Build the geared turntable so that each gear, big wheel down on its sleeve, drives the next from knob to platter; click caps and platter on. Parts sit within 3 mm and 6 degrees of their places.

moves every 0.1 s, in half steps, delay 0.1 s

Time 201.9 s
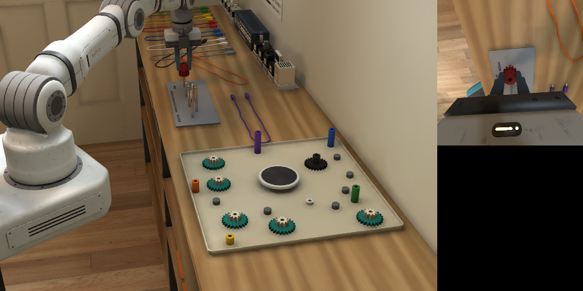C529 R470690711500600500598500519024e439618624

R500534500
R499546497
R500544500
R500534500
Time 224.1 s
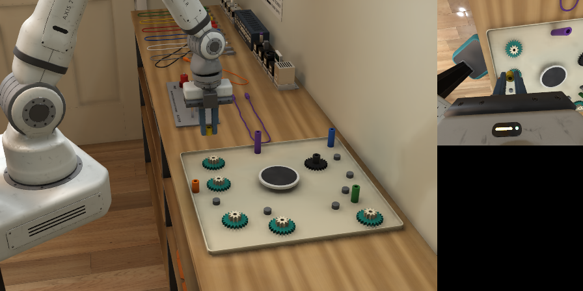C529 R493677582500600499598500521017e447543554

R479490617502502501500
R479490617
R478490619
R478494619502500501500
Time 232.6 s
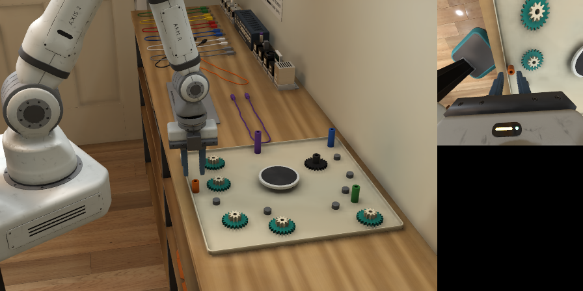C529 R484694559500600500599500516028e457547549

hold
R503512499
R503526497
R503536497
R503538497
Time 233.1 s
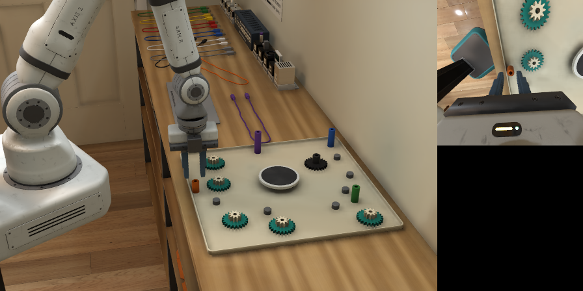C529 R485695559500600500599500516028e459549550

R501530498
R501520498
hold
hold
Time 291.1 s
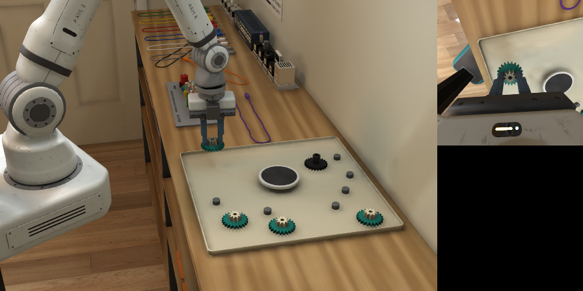C529 R495688584500600499599500513027e454549561

R476470609
R476474609502498501500
R476476609
R478478610
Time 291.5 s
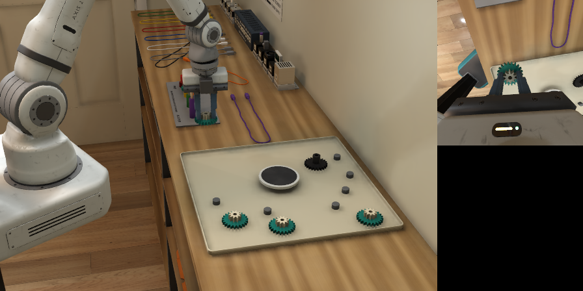C529 R490680609500600500599500514027e447549569

R475480611
R475484611502498501500
R475486611
R477488612
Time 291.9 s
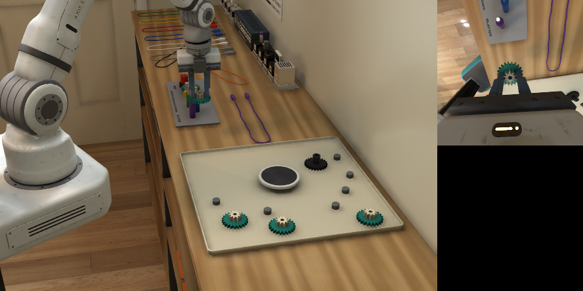C529 R485676631500600500599500515027e444553579

R477492612500498500500
R475496611
R475500611
R475504611
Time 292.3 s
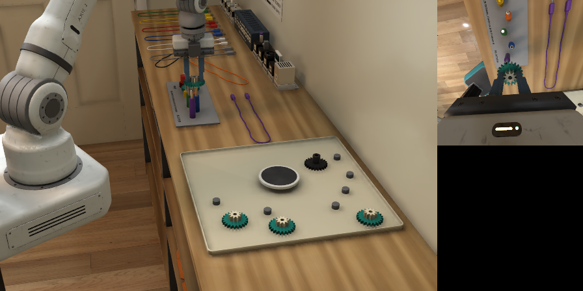C529 R481674654500600499599500516027e442560590

R475510611502498501500
R477522607
R478532604
R483548588
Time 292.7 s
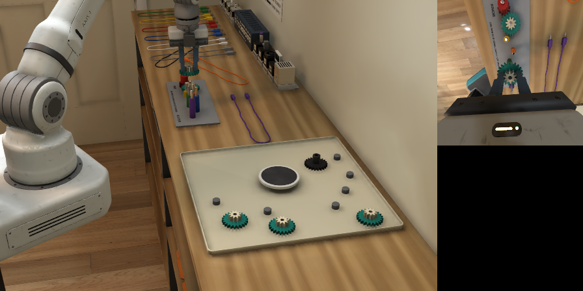C529 R476676677500600500599500517027e441573604

R486558570
R492554540
R495538517
R499518502
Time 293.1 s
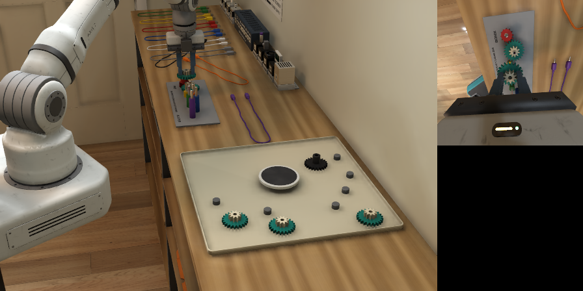C529 R473686691500600500599500517027e441588614

hold
hold
hold
hold
hold
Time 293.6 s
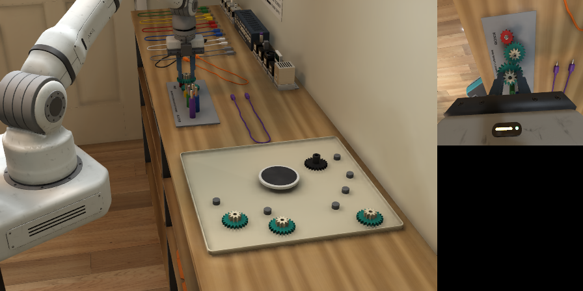C529 R473689692500600500599500517027e441590615

R498500499500498500500
R498502499500496500500
R498506499
R498510499
R500510500
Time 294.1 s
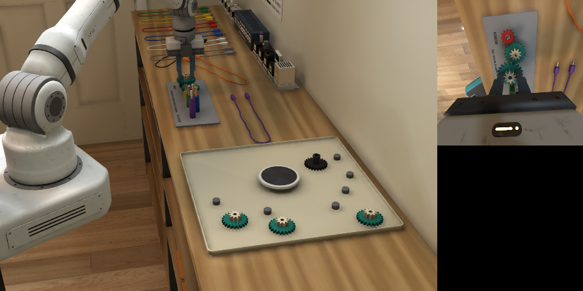C529 R473690692500600500598500518027e441590615

R500510500
R500510500
R500512500
R500514500
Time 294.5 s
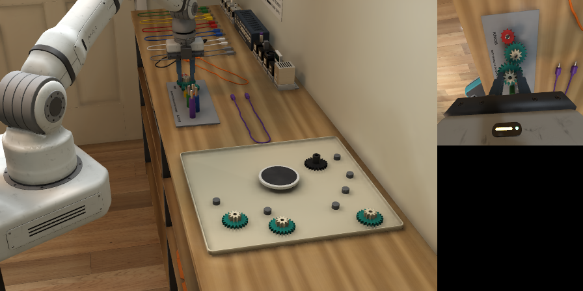C529 R473692692500600500598500518027e441591615

R500510500
R500510500
R500510500
R500510500
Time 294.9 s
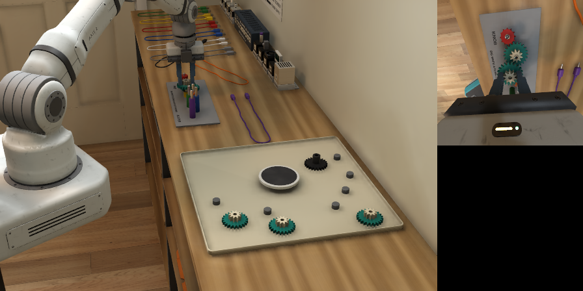C529 R473695692500600500598500518027e441592616

R500508500
R500510500
R500510500
R500512500
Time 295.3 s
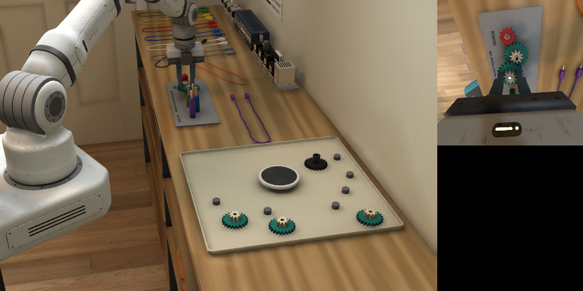C529 R473697692500600500598500518027e442593616

R500510500
hold
hold
hold
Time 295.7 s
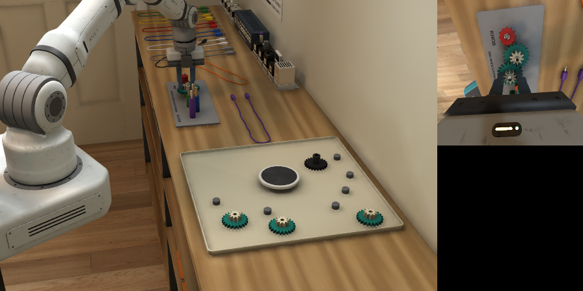C529 R473698692500600500598500518027e442595617

R500500500500500500515
R500500500500500500512
hold
hold
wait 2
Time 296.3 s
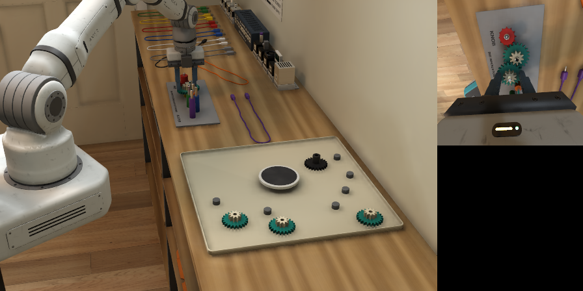C529 R473699692500600500598500518039e442595617

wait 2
R500482500
R499460497
R503432482
R509418458
R516424431
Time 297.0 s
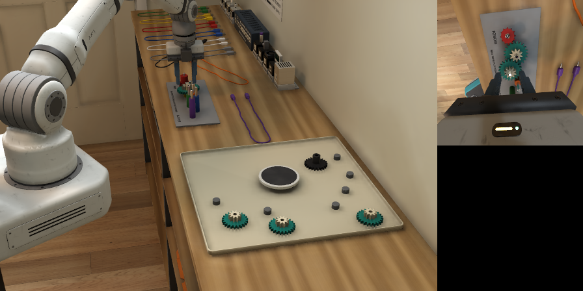C529 R473692690500600500598500518039e441590614

R521442409500498500500
R524460395500496500500
R526470392498494499500
R525480389498494499500
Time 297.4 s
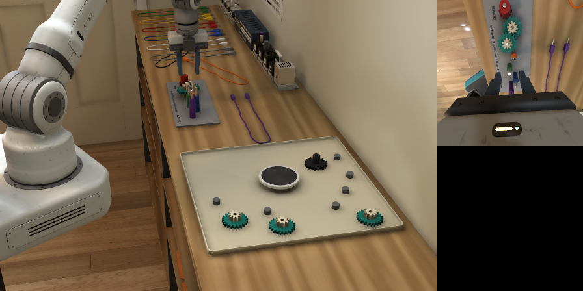C529 R477679674500600501598500520039e442572602

R525486389498494499500
R526492387500494500500
R527494388500494500500
R527498388497494501500
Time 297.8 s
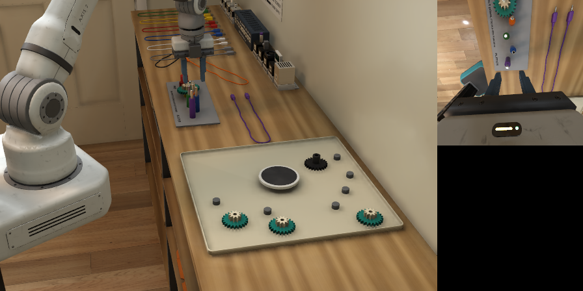C529 R481676654500600501597499523039e443559589

R526500387497494501500
R526504387498494499500
R526506385
R526508387498494499500
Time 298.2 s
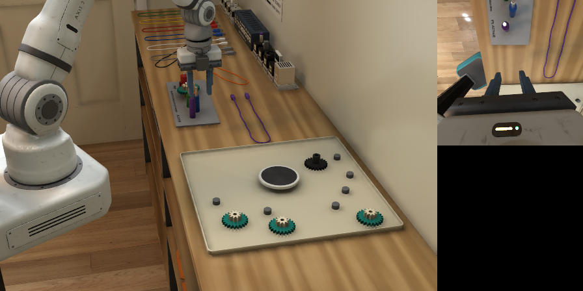C529 R487676628500600501596500528039e445552577

R527508388500494500500
R527510388500494500500
R526510387498494499500
R526514387498494499500
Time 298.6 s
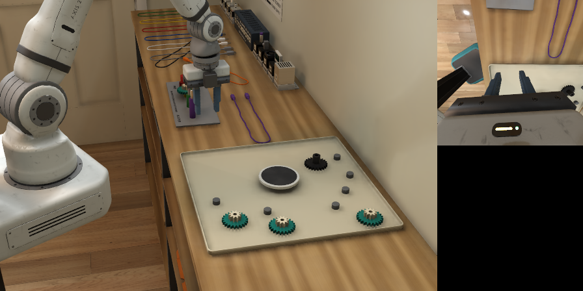C529 R492678605500600501595500532039e447548566

R526514387498494499500
R526516387
R526516387498496499500
R527520390498494499500
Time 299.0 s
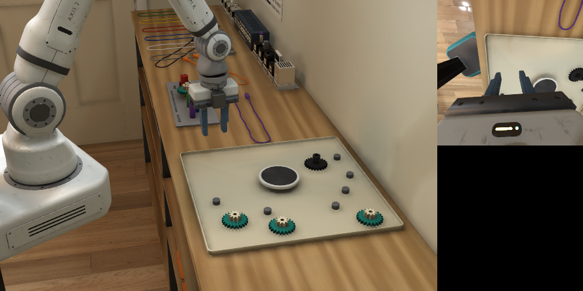C529 R497681582500600501594500535039e451546556

R527522388498494499500
R527522388498494499500
R525524389498494499500
R525528389
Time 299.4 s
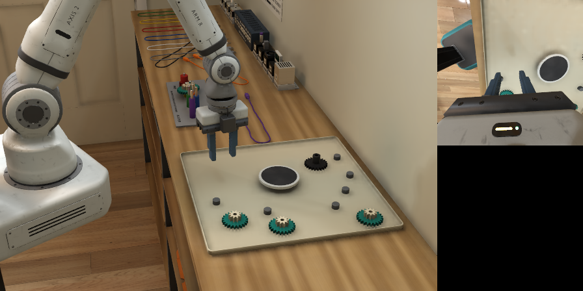C529 R502685559500600501592500539039e456546545

R526530392498498499500
R525532398498498499500
R521536409
R515534437
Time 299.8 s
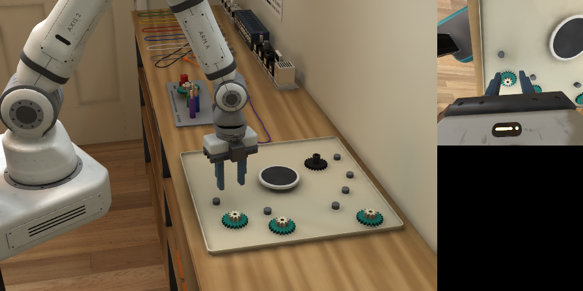C529 R507691538500600501591500541039e464550534

R508526464
R505514487
hold
hold
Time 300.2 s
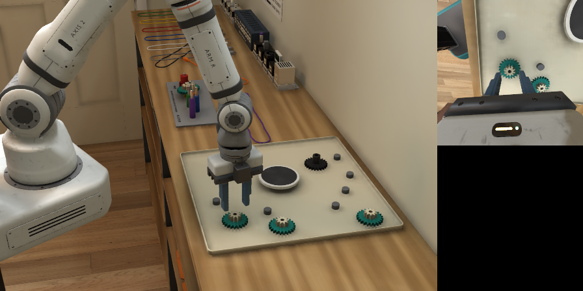C529 R509696529500600500591500542039e469554529

hold
R498510499
R498522499
R498532499
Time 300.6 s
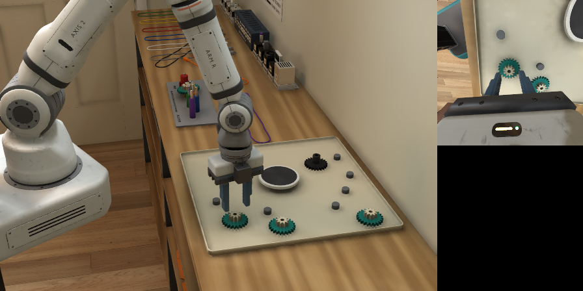C529 R509697529500600500591500542039e469554529

R500534500
R498528499
R500516500
R500506500
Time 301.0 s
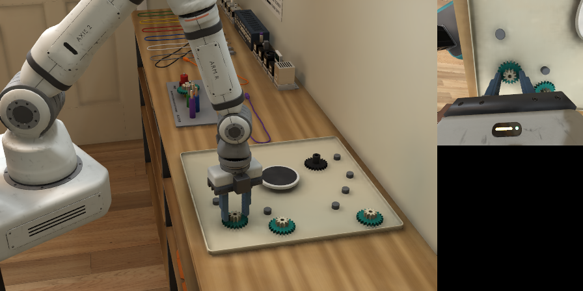C529 R509703529500600500591500542039e474558529

hold
R500500500
R500500500500500500480
hold
hold
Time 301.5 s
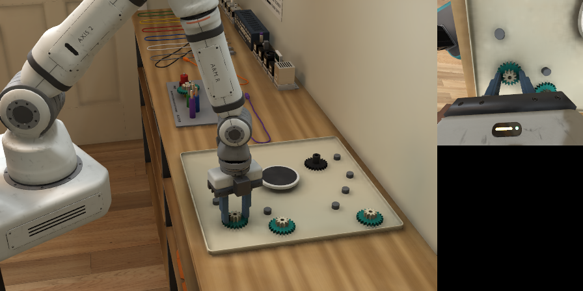C529 R509704529500600500591500542039e475559529

hold
hold
hold
hold
R500500500500500500490
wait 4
R498482504
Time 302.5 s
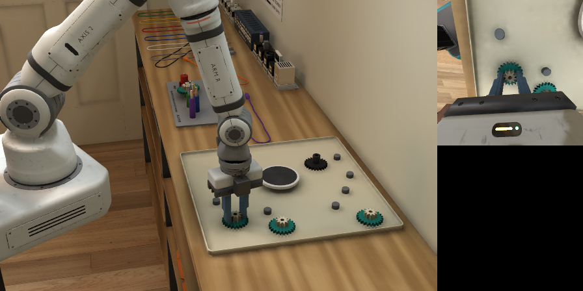C529 R509704529500600500591500542027e475559529

R497464512
R491444542
R486438570
R482440594502502501500
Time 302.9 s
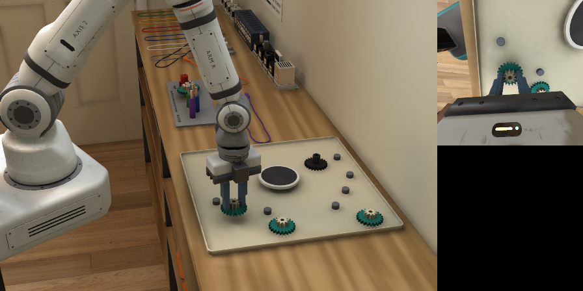C529 R508696534500600500591500542027e470554531

R478450604
R479458608502504501500
R478462610
R479466613502504501500
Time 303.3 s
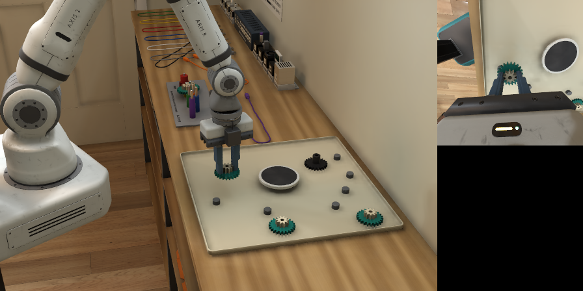C529 R504686555500600500592500540027e459548542

R477468612502504501500
R479472613502504501500
R479474613502504501500
R478478614
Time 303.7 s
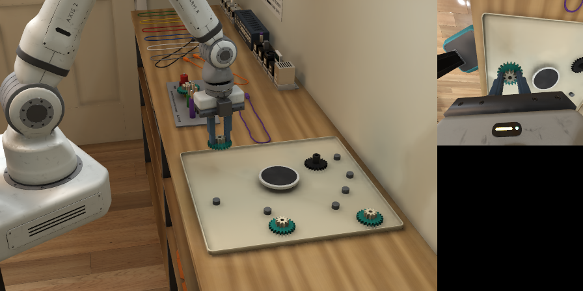C529 R499680577500600500593500538027e452545552

R478478614502504501500
R478480614
R476482614502504501500
R476484614502504501500
